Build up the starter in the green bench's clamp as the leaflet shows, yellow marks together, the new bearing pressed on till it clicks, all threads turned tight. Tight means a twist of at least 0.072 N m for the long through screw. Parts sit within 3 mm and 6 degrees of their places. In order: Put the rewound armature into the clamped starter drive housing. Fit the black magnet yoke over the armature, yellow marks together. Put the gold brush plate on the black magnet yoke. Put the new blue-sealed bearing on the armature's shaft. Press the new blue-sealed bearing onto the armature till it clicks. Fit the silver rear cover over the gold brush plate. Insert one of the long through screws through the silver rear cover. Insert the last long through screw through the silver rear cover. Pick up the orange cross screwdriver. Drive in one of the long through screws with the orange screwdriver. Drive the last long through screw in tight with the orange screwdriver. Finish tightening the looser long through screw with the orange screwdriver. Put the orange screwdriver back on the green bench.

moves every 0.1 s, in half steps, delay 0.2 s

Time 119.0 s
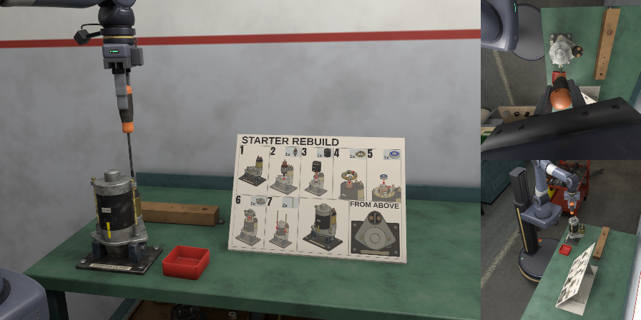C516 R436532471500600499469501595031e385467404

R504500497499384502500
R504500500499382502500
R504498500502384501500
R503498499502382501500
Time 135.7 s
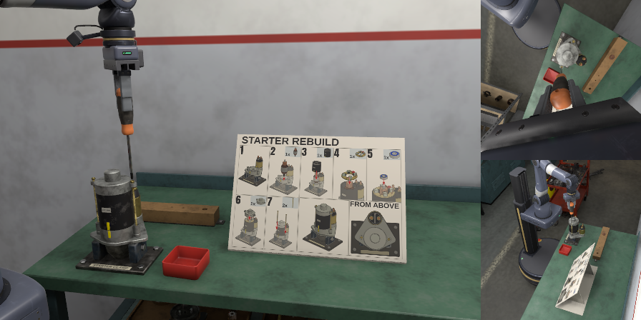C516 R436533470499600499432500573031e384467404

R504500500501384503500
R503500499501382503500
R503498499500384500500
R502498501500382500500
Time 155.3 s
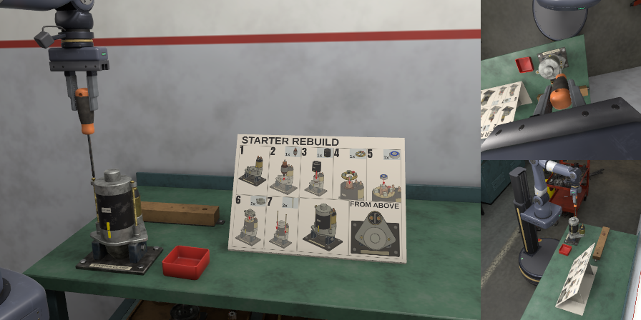C516 R413533474500600501401500489031e379467397

R502498501501384498500
R502498501501384498500
R501500503500382500500
R500500504500384500500
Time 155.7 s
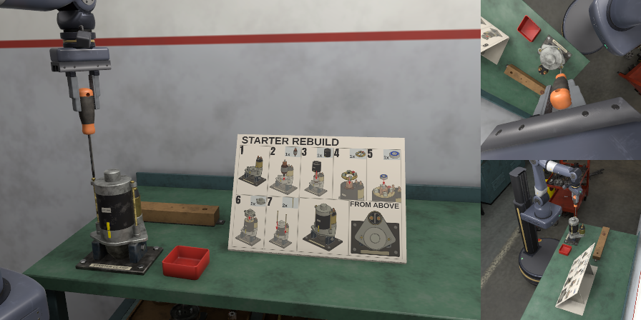C516 R413533475500600500437500422031e379467397

R499498502502382501500
R499498502502380501500
R499500502500382500500
R497504501501392498500
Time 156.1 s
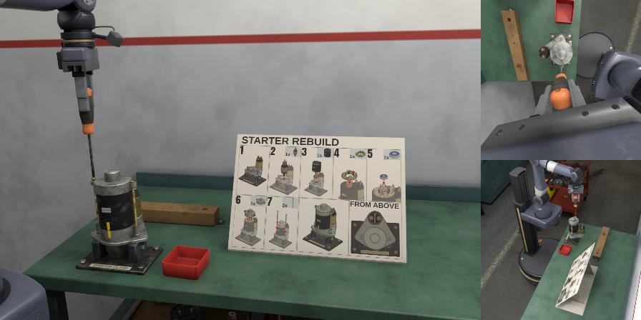C516 R413533476499600501533501405031e380467398

R498508499500430500500
R500512500
R500512500
R500512500502500501500
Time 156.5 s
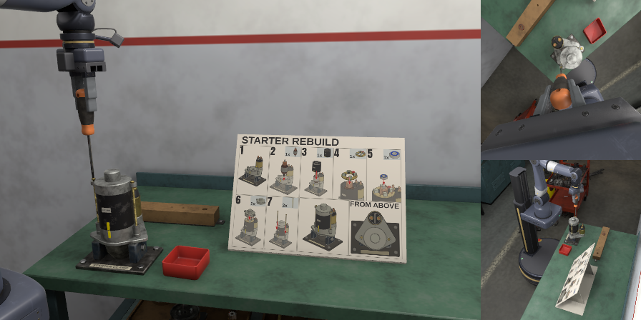C516 R413534476500600500582500443031e380467398

hold
hold
hold
hold
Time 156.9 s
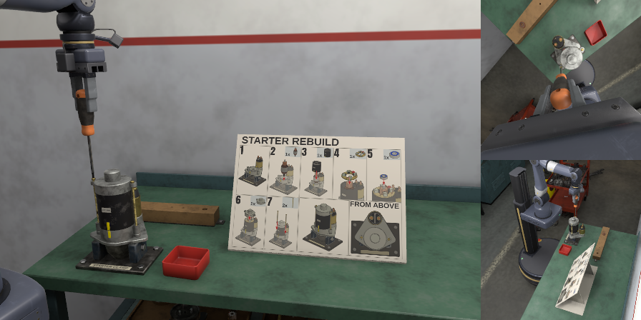C516 R413534476500600500583501444031e380467398

R502510501500550500500
R503508499500600500500
R504508497502620501500
R504508497502620501500
R504508497502618501500
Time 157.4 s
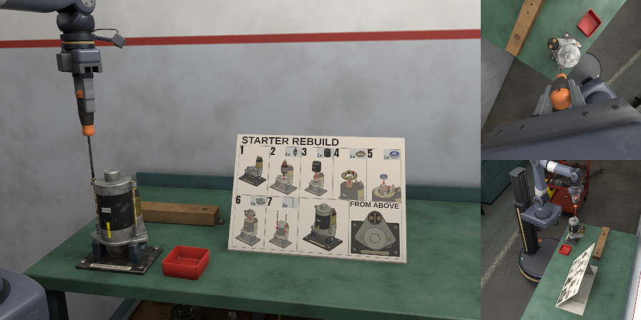C516 R413534476500600500557500418031e380467398

R502508496500622500500
R501508498500620500500
R501508498500618500500
R499508497500618500500
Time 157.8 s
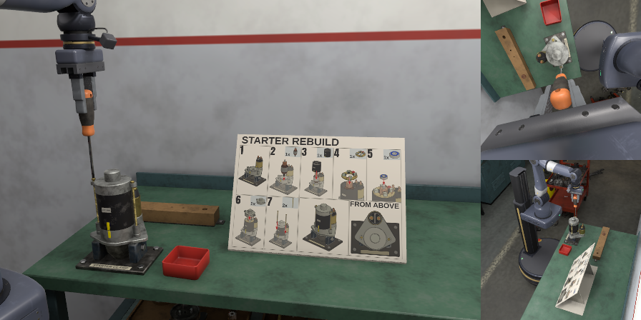C516 R413534475500600501461500408031e379467397

R499508497500618500500
R498508499500618500500
R498508499500622500500
R498508499500622500500
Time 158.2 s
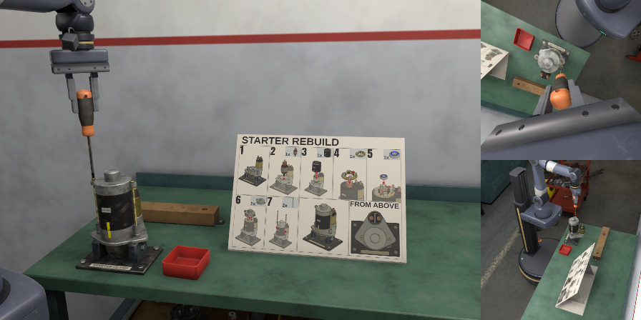C516 R413534474499600501404500471031e379467397

R497508501500620500500
R499508502500622500500
R499508502500620500500
R499508502500620500500
